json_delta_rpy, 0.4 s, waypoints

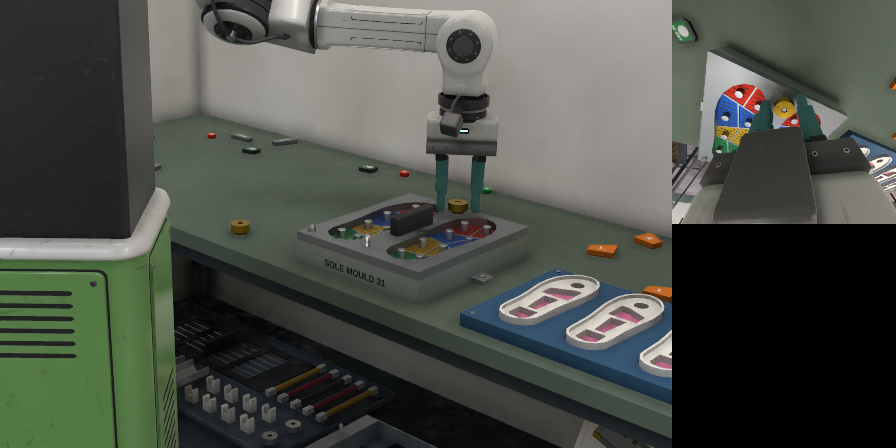R 474 -425 61, 0 0 -100, -11 -99 0, 37. Base. Camera -972 -242 531, 94 -1 -33, 0 -100 1

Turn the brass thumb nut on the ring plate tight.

{"arm": {"position": {"x": 0.6, "y": 0.1, "z": -0.1}, "rotation": {"roll": 0.1, "pitch": 0.1, "yaw": 45.7}, "grip": 0.00}}
